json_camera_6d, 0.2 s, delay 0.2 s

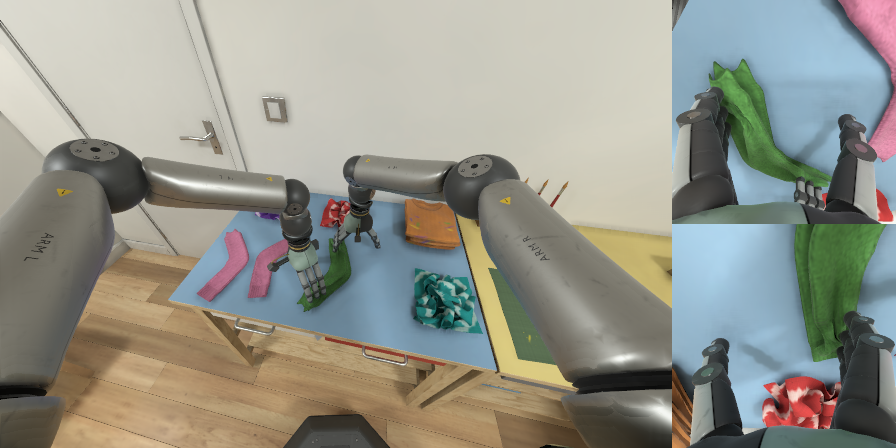R 71 72 789, 0 73 69, -100 -2 2, 126, tips 0 -76 145, 23 74 147, 0 74 147, -23 74 147. L -97 161 694, 0 73 68, -55 -57 61, 126, tips 0 75 145, 23 -74 147, 0 -74 147, -23 -74 147. Base. Camera 1412, 0 -72 -69
{"right": {"position": [0.071, 0.072, 0.789], "rotation": [-0.030, 0.686, -0.727, -1.000, -0.024, 0.018], "gripper": 0.126, "thumb": [0.000, -0.076, 0.145], "index": [0.023, 0.074, 0.147], "middle": [0.000, 0.074, 0.147], "ring": [-0.023, 0.074, 0.147]}, "left": {"position": [-0.097, 0.161, 0.694], "rotation": [-0.836, 0.373, -0.403, -0.549, -0.571, 0.610], "gripper": 0.126, "thumb": [0.000, 0.075, 0.145], "index": [0.023, -0.074, 0.147], "middle": [0.000, -0.074, 0.147], "ring": [-0.023, -0.074, 0.147]}, "base": [0.000, 0.000, 0.000]}

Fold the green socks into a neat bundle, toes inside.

{"right": {"position": [0.080, 0.070, 0.788], "rotation": [-0.030, 0.685, -0.728, -1.000, -0.024, 0.019], "gripper": 0.126, "thumb": [0.000, -0.075, 0.145], "index": [0.023, 0.073, 0.147], "middle": [0.000, 0.074, 0.147], "ring": [-0.023, 0.073, 0.147]}, "left": {"position": [-0.100, 0.155, 0.698], "rotation": [-0.835, 0.374, -0.403, -0.550, -0.572, 0.609], "gripper": 0.126, "thumb": [0.000, 0.075, 0.145], "index": [0.023, -0.074, 0.147], "middle": [0.000, -0.074, 0.147], "ring": [-0.023, -0.074, 0.147]}, "base": [0.000, 0.000, 0.000]}
